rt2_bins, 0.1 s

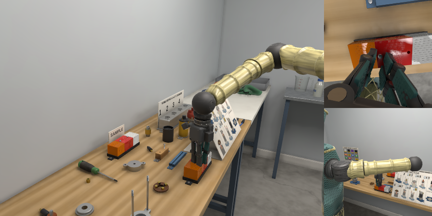R 574 -225 937, 0 0 -100, -38 -92 0, 17. Camera 284 647 1435, 45 -84 -31, -88 -48 3

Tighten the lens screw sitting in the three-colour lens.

0 128 126 128 128 128 165 215
